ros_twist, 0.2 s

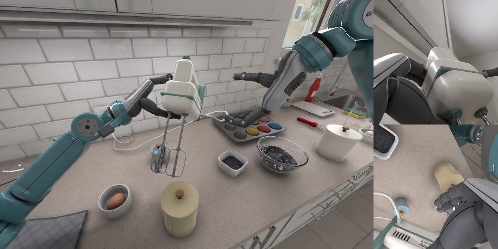R 497 -119 338, 67 67 -33, -55 15 -82, 91, tips 15 -6 124, 21 100 125, 4 99 125. L 529 23 321, 14 -95 -27, -56 15 -82, 68, tips 16 -2 125, 21 -85 126, 4 -85 125. Base. Head 0 31. Camera 163 0 466, 85 0 -52, 0 -100 0

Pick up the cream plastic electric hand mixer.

right_twist: {linear: {x: -0.001, y: 0.135, z: -0.026}, angular: {x: 0.00, y: 0.00, z: 0.00}}
right_gripper: {position: 0.090}
right_thumb: {thumb_x: 0.000, thumb_y: 0.005, thumb_z: 0.000}
right_index: {index_x: 0.000, index_y: -0.005, index_z: 0.000}
right_middle: {middle_x: 0.000, middle_y: -0.008, middle_z: 0.000}
left_twist: {linear: {x: 0.000, y: 0.000, z: 0.000}, angular: {x: 0.00, y: 0.00, z: 0.00}}
left_gripper: {position: 0.053}
left_thumb: {thumb_x: -0.008, thumb_y: 0.001, thumb_z: 0.000}
left_index: {index_x: 0.000, index_y: 0.000, index_z: 0.000}
left_middle: {middle_x: 0.000, middle_y: 0.000, middle_z: 0.000}
cmd_vel: {linear: {x: 0.000, y: 0.000}, angular: {z: 0.00}}
head: {pan: 0.00, tilt: 0.00}
